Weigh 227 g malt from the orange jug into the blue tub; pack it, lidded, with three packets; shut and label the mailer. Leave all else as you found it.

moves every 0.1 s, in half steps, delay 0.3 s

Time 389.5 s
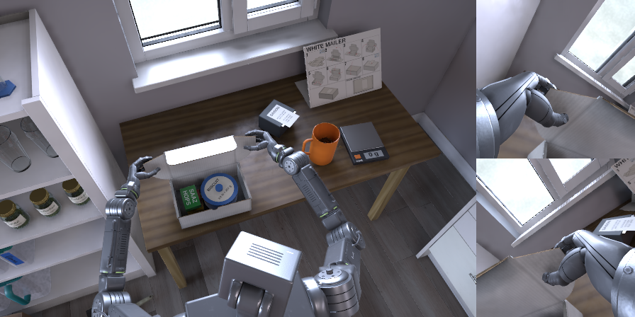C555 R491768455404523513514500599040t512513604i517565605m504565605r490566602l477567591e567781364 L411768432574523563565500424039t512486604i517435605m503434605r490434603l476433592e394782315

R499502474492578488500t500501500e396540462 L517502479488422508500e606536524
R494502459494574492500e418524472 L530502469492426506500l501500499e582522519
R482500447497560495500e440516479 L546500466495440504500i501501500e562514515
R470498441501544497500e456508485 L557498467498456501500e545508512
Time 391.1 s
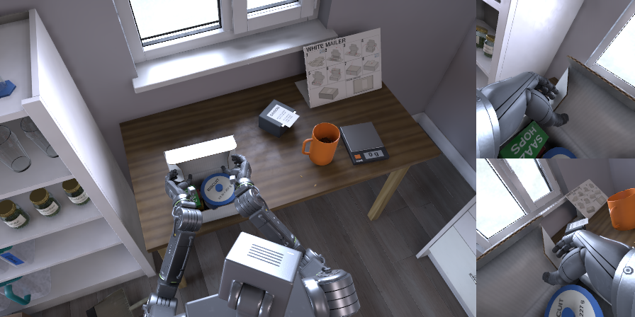C555 R475768432427534560564501577040t513513604i518567605m504565605r490566602l477567591e541797349 L437768420529534590595500469040t512487604i517432605m503435605r490434603l477432591e424798317

R501500497500496500500t500498500i500499500m500503500r500502500l500502500 L499498498500504500500t500502500i500501500m500498500r500498500l500498500
R516500497499478498500t500492500i499506500m500508500r500507500l500508500 L489500490500522500500t500508500i500493501m500492500r500492500l500492500
R533500496501456497500t500489500i499512500m500511500r500511500l501508500 L475500479500544500500t500511500i500488501m500489500r500489500l500492500
R549500497502438499500i499513500e648464524 L460502470500562500500i500487500e366468443
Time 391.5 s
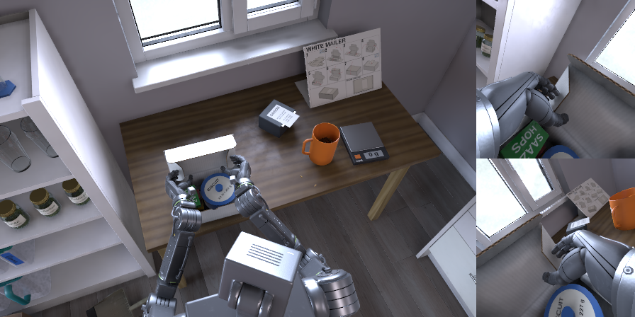C555 R475768432427534559563500578039t513513604i518564605m504565605r490566602l477567591e541797349 L437768420530535589595500468038t512487604i518437605m503435605r490434603l477432591e424798317

R556500498500428500500i500510500e671438531 L454500468500572500500i500490500e341442437
R559498503500422500500i500506500r500501500l500502499 L448498473500576500500i500494499m500499500l500498499
R561498512500422500500 L443496478500578500500
R564496528498428501500e623374546 L431496490499572498500e364372473
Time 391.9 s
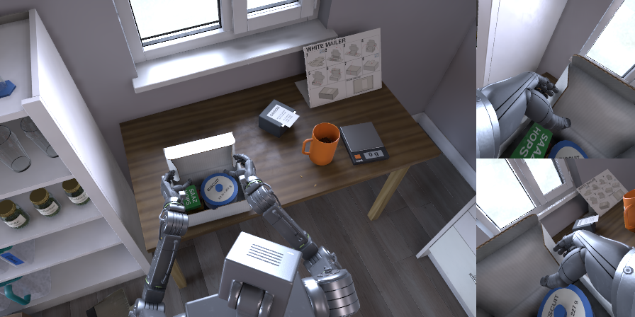C555 R479769431417535543546500589058t512504604i517575605m504575605r490576602l477576591e554795351 L434769418547535581586500449058t512496604i518426606m503425605r490424603l477424591e412796311

R571494549498438501500i500498500l500499500e567402544 L415496502499562498500i500501500e412396497
R570488569500452496500i500496500l500499501 L402490521497548503500i500503501
R563484592506468484500 L397486544495532518500
R540484596508480474500 L415484559492520526500i500503500
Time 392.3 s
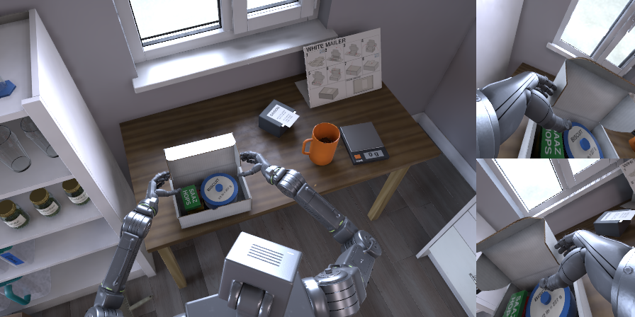C555 R487770431407536501502500600064t512502604i517581605m504577605r490577602l477577590e581778358 L427769413578536551555500416063t512498604i518420605m503424605r490423603l477422590e385779303

R507488581508488470500l499501500 L452488567491512528500
R482492552506492475500 L486492555491508524500
R481496524503496483500 L502494532494504516500
R490498507l500501500
